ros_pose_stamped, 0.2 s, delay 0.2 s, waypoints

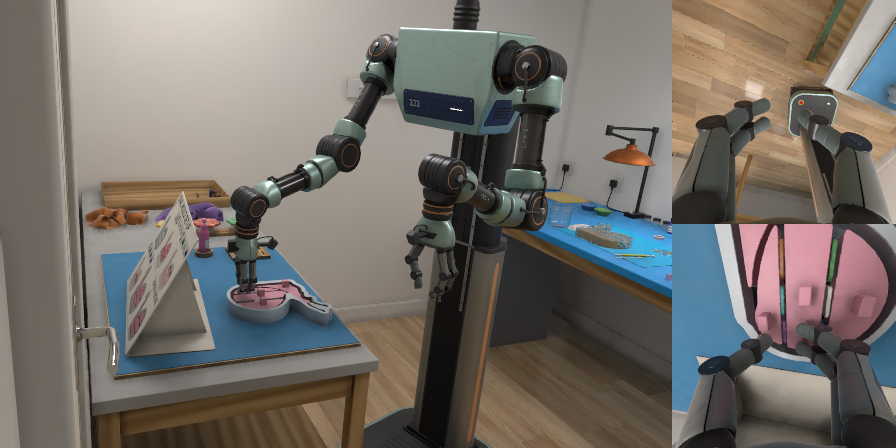R 542 -241 72, -5 -15 -99, 30 94 -16, 25, tips 0 -22 146, 12 21 146, -12 20 147. L 444 281 235, 0 0 -100, 0 -100 0, 30, tips 0 24 146, 12 -23 147, -12 -23 147. Base. Camera 1369 973 691, -66 -70 -29, -74 67 8
right_pose: {position: {x: 0.5423, y: -0.2408, z: 0.0725}, orientation: {x: -0.153, y: -0.985, z: 0.078, w: 0.015}}
right_gripper: {position: 0.0254}
right_thumb: {thumb_x: 0.0000, thumb_y: -0.0218, thumb_z: 0.1457}
right_index: {index_x: 0.0115, index_y: 0.0209, index_z: 0.1464}
right_middle: {middle_x: -0.0115, middle_y: 0.0204, middle_z: 0.1471}
left_pose: {position: {x: 0.4437, y: 0.2813, z: 0.2352}, orientation: {x: 1.000, y: 0.000, z: -0.001, w: 0.000}}
left_gripper: {position: 0.0301}
left_thumb: {thumb_x: 0.0000, thumb_y: 0.0243, thumb_z: 0.1457}
left_index: {index_x: 0.0115, index_y: -0.0230, index_z: 0.1468}
left_middle: {middle_x: -0.0115, middle_y: -0.0230, middle_z: 0.1468}
base: {forward: 0.0000, left: 0.0000, turn_left: 0.000}

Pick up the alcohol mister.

right_pose: {position: {x: 0.5282, y: -0.2415, z: 0.1125}, orientation: {x: -0.155, y: -0.985, z: 0.075, w: 0.015}}
right_gripper: {position: 0.0638}
right_thumb: {thumb_x: 0.0000, thumb_y: -0.0416, thumb_z: 0.1456}
right_index: {index_x: 0.0115, index_y: 0.0401, index_z: 0.1470}
right_middle: {middle_x: -0.0115, middle_y: 0.0402, middle_z: 0.1471}
left_pose: {position: {x: 0.4433, y: 0.2808, z: 0.2353}, orientation: {x: 1.000, y: 0.000, z: -0.001, w: 0.000}}
left_gripper: {position: 0.0296}
left_thumb: {thumb_x: 0.0000, thumb_y: 0.0249, thumb_z: 0.1462}
left_index: {index_x: 0.0115, index_y: -0.0230, index_z: 0.1470}
left_middle: {middle_x: -0.0115, middle_y: -0.0230, middle_z: 0.1470}
base: {forward: 0.0000, left: 0.0001, turn_left: 0.000}
